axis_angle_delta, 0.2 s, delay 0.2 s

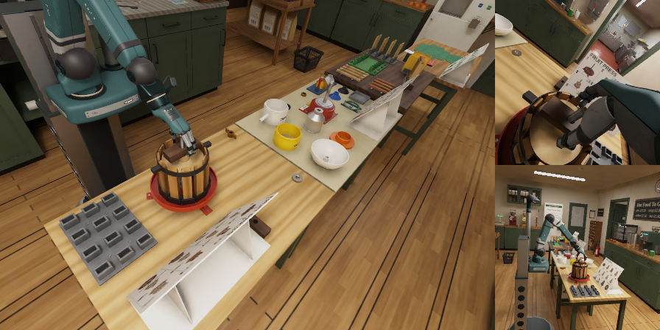R 524 78 1027, -1 11 -99, 100 -3 -1, 77, tips 15 1 125, 21 94 126, 4 93 126. Base. Camera 1031 -295 1585, -38 59 -71, 75 65 13

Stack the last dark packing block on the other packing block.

position: 0.0 0.0 6.9; rotation: 0.11 -0.99 -0.07 0.1; gripper: 8.3; thumb: 0.0 -0.3 0.0; index: 0.0 0.3 0.0; middle: 0.0 0.3 0.0
